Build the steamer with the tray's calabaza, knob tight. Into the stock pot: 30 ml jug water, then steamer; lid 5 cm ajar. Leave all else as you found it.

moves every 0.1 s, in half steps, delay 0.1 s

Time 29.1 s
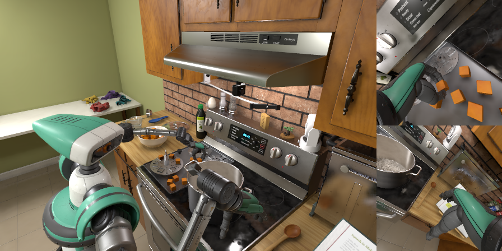C525 R530626356500600500582500557096t515488623i521606624m504606625r487607622l472604602e470643308 L508684526500600500413500451021t516471624i523435625m506436625r490460564l479460558e402638528

L427450465500492500500t501479493m500512495r500500497
L405478455498492501500t501481494i499511497m500511496r500500497l500500498e432484524
L396496448499492503500i499510497r500500497l500500498e427488522
L396500448499492503500t501482495i499509498m499510497r500500497l500500498e427490518
L396500448499492503500t501484496i499508498m499509497l500499498
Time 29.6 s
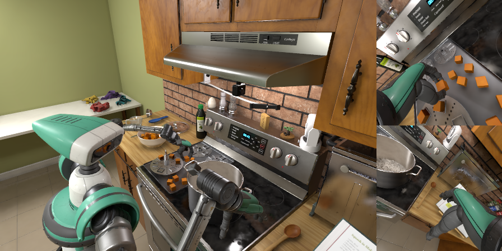C525 R530626356500600500582500557096t515488623i521606624m504606625r487607622l472604602e470643308 L488678516501600500416501445021t515471624i524436625m506436625r490460560l479460555e388635533

L402502452499492503500t500486496i499507498m500508497r500499497l500499498
L432514465499494503500t500487496i499506498m500507497l500499498
L466524483499496503500t500489497i499505499m500506498l500499498
L489522494i499504499r499499499
hold
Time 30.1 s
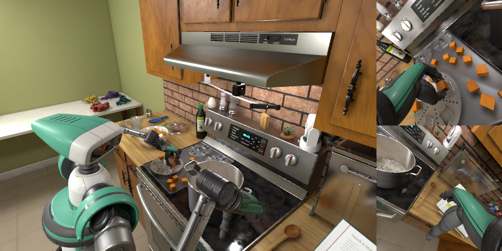C525 R530626356500600500582500557096t515488623i521606624m504606625r487607622l472604602e470643308 L471681507500600500419500441022t515472624i524436625m507436625r490459557l478458552e376636535

Lr500498499
hold
hold
hold
L500506500
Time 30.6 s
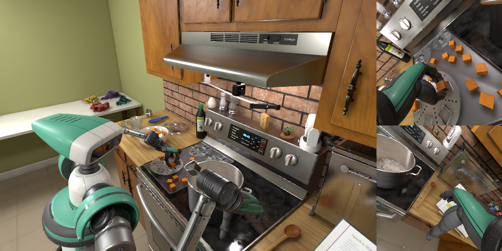C525 R530626356500600500582500557096t515488623i521606624m504606625r487607622l472604602e470643308 L471682507500600500419500441022t515472624i524436625m506436626r490457556l478458551e376636535

L499512498
L499516498
L499514498
L500510500
hold
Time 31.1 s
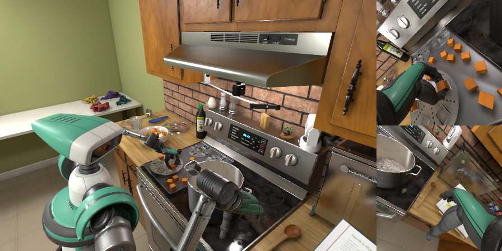C525 R530626356500600500582500557096t515488623i521606624m504606625r487607622l472604602e470643308 L471685507500600500419500441022t515472624i524436625m506436626r490457556l478458551e376637535

L500500500
hold
Lt501492498i500503499m500504498
L500502500t500497500i500501500m500502500
L500504500t500501500i500499500m500499500
Lt500501500i500499500m500499500
L500498500t500502500i500498500m500498500
L498484501t500502500i500497500m500498500
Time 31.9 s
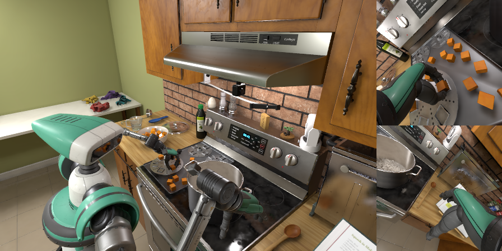C525 R530626356500600500582500557096t515488623i521606624m504606625r487607622l472604602e470643308 L471686507500600500419500441025t515474624i524434625m507434626r490457556l478458551e376638535

L503472497500502500500t500505500i500494500m500493500r500501501l500501501
L519470474500514500500t500504500r500501502l500500503
L538476448500526500500r500502506l501502505e545482493
L554486430500536500500r500501504l500501503
L560496420500540500500r500501507l501502503
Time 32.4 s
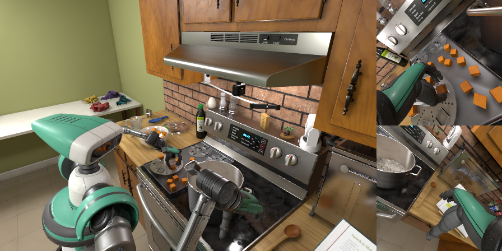C525 R530626356500600500582500557096t515488623i521606624m504606625r487607622l472604602e470643308 L476680500500600500413500451036t515479624i524428625m507427626r490459560l478460555e383634534

L561498417499540498500l501501503
L554502425499538498500r500501503
L535512451499526498500r500500501l500500502
L516524477499512498500e515506495
L503520497l500500501
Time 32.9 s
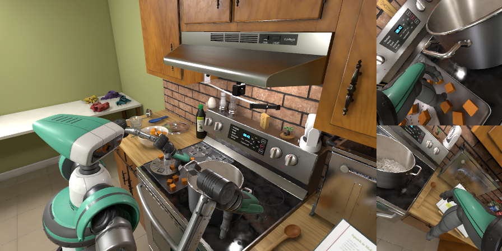C525 R530626356500600500582500557096t515488623i521606624m504606625r487607622l472604602e470643308 L488681484499600500402499478037t515479624i524428625m507427626r490460565l479461559e396635530

hold
hold
hold
hold
L499514498
L498526496
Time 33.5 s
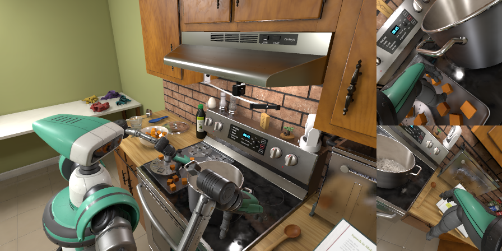C525 R530626356500600500582500557096t515488623i521606624m504606625r487607622l472604602e470643308 L489683483500600500402500479037t515479624i524428625m507427626r490460566l479461559e396636530

L498534496
L498532496
L499522498
hold
hold
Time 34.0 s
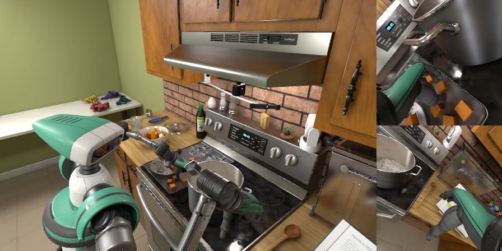C525 R530626356500600500582500557096t515488623i521606624m504606625r487607622l472604602e470643308 L489690482500600500402500479037t515479624i524428625m507427626r490460566l479461559e396639530

hold
L500502500t500495500i500505500m500506499
L500504500
Lt500495500i500505500m500506500
Lt500496500i500504500m500505500
Lt500498500i500501500m500501500
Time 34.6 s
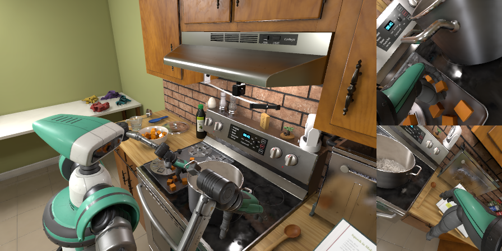C525 R530626356500600500582500557096t515488623i521606624m504606625r487607622l472604602e470643308 L489691482500600500402500479025t515474624i524434625m507434625r490460566l479461559e397640530

L500496500t501492498i499504499m499503498l500500499
L500480500t502482495i499509498m499508497r500500497l500500498
L496462502500504500500t502476492i498512496m499511496l501500497
L479452512500520500500t502478492r500500497
L459456525500540500500t502479493i498512496r500500497l501499497
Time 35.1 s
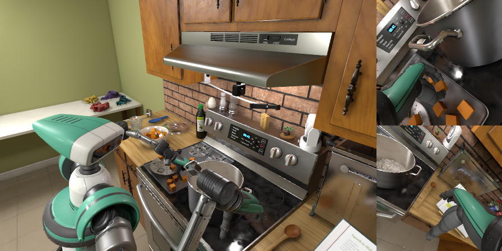C525 R531626356500600500582500557096t515488623i521606624m504606625r487607622l472604602e470643308 L487685483500600500401500485021t515471624i523435625m506435625r491460563l479461557e394638531

L441472540500554500500t501481494i499511497e408498524
L428490545500560500500m500509497r499500497l500500498e401506518
L425498547498562501500t501483495i499510497r499500497l500500498e398512513
L424500550498558501500t501484495i499509497m500508497l500500498
L417500555500536500500t501486496i499508498m500507497r500499498l500499498
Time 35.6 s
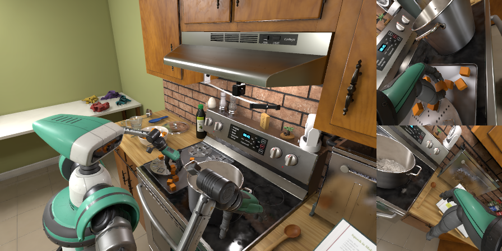C525 R530626356500600500582500557096t515488623i521606624m504606625r487607622l472604602e470643308 L470681494500600500406500534021t515471624i524435625m506435625r490460558l479460553e370639535

L412502557500514500500t501487497m500507498r500499498
L423500548i499507498m500506498l500499499
L445500534499502503500t501487497r500499499l500499499
L472502517t501488497i499506498m500505498l500499499
Lt501489497i499505499r500498499
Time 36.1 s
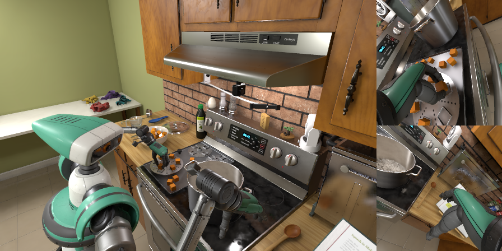C525 R530626356500600500582500557096t515488623i521606624m504606625r487607622l472604602e470643308 L454681505501600500409501541022t515472624i524436625m507435625r490458556l478459551e350641533

hold
hold
Lt501490497
Lm499505499
hold
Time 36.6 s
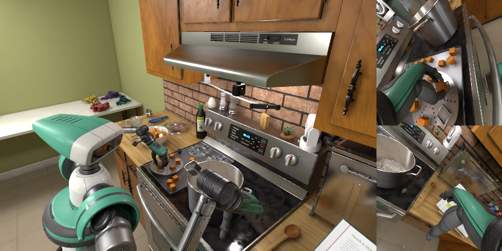C525 R530626356500600500582500557096t515488623i521606624m504606625r487607622l472604602e470643308 L454681505500600500409500541022t515472624i523435626m507435625r490457556l478458551e351641533

L502506499500502500500t501488497m500505498
L502514499500504500500i499506498m500506498
L502518499
L500516500
Lt501487497i500507498
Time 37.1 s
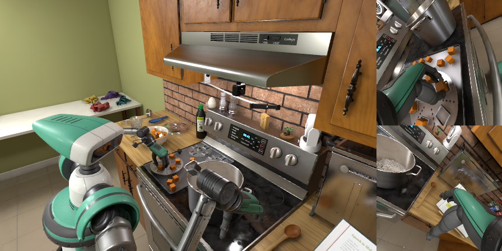C525 R530626356500600500582500557096t515488623i521606624m504606625r487607622l472604602e470643308 L454685504500600500409500542022t515472624i523435625m506435625r490457556l478458551e351642533

hold
hold
L500502500t500493498i499503499m500503498
L500504500t500500499i499500500m500501500
L500504500t500501500i499499500m500499500
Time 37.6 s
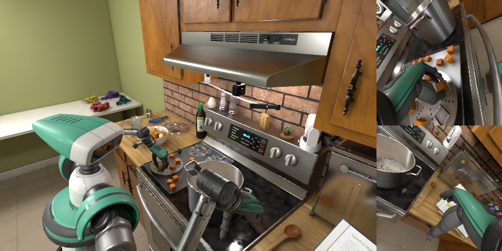C525 R530626356500600500582500557096t515488623i521606624m504606625r487607622l472604602e470643308 L454685505500600500409500542022t515472624i524435625m507435625r490457556l478458551e351642533

L500498500t500501500i500498500m500498500
L500482500t500502500i500497500m500497500
L501468497500496500500t500502500i500497500m500497500
L509468485500480500500t500505500i500495500m500494500r500502504l500501503
L517480470500460500500t501503500r500501504
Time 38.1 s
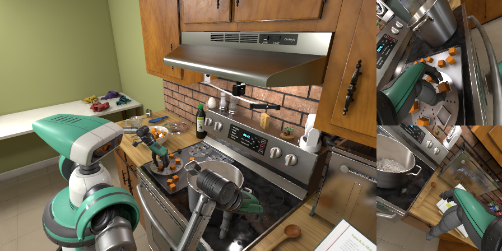C525 R530626356500600500582500557096t515488623i521606624m504606625r487607622l472604602e470643308 L455681504500600500407500537031t514476624i523431625m507430625r490458557l478459551e352641533

L522490461500448500500t501502500i500497500m500497500r500502507l501502506e525486506
L523496459500442500500
L523498459500442500500r500500503l500500503
L523500459500442500500r500500502l500500502
L526500460500442500500r500500502
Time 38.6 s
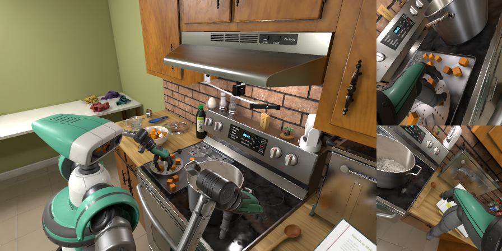C525 R530626356500600500582500557096t515488623i521606624m504606625r487607622l472604602e470643308 L460680493500600500401500489036t515478624i523428625m507427625r490459564l478460558e363638535

L526500460500442500500e594480499
L528498455500444500500r500500501l501500501
L532498448502452499500
L541498431500470500500
L547502420
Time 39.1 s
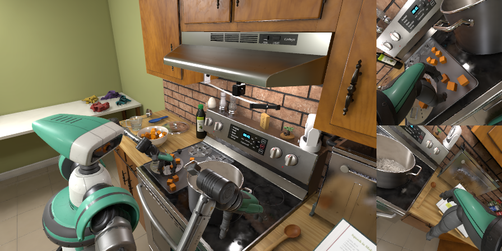C525 R530626356500600500582500557096t515488623i521606624m504606625r487607622l472604602e470643308 L469680480500600500414500449036t515478624i523428625m507427625r490459566l479461559e390634532

L536514438e577494472
L516524468
L503518492
hold
hold
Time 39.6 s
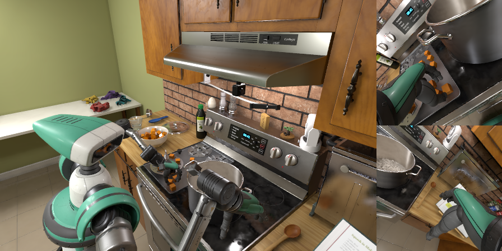C525 R530626356500600500582500557096t515488623i521606624m504606625r487607622l472604602e470643308 L474683472500600500415499448036t515478624i523428625m507427625r490459566l479461559e401634528

hold
hold
L500514500502498499500
L498528501
L496536500499498498500
